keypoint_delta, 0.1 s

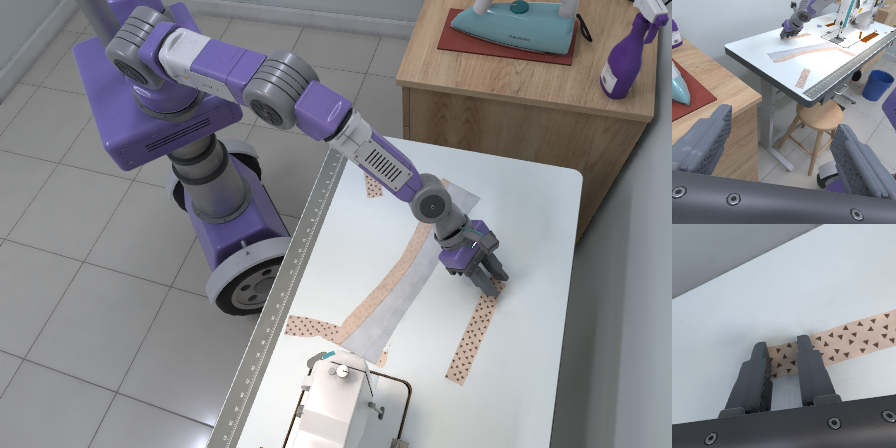R 183 911 391, 54 74 -40, -60 0 -80, 27. L -144 650 1197, 35 36 -86, -94 7 -35, 94. Camera 935, -11 86 51, 99 12 0

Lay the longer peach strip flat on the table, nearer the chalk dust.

R498476512500500501500500500 L500500500
